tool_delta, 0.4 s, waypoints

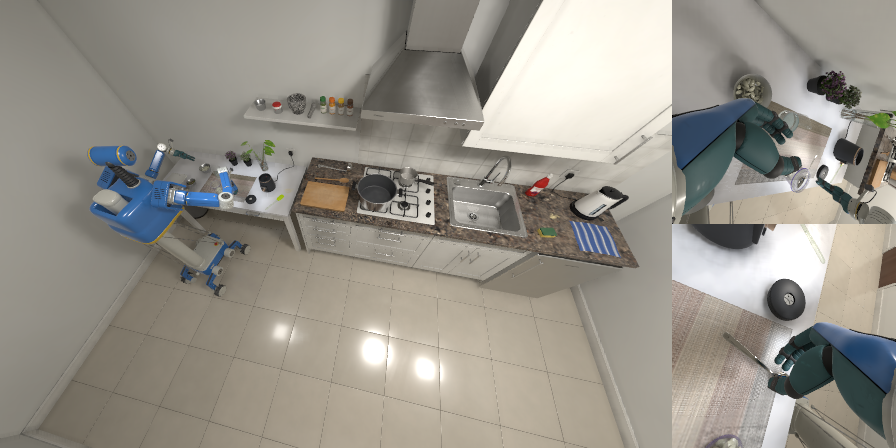R -929 1486 1282, -48 86 20, 66 50 -57, 21, tips 15 29 125, 23 65 125, 6 65 125. L -1305 1346 1547, 92 6 -40, -13 -90 -42, 31, tips 15 -24 124, 24 -70 126, 6 -70 125. Base. Camera 1569, -2 85 53, 100 2 0

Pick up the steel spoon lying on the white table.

R503514531500500500490t501510498i500497499m500496499 L500500500500500500501t500500500i500500499m500500500 B500500500
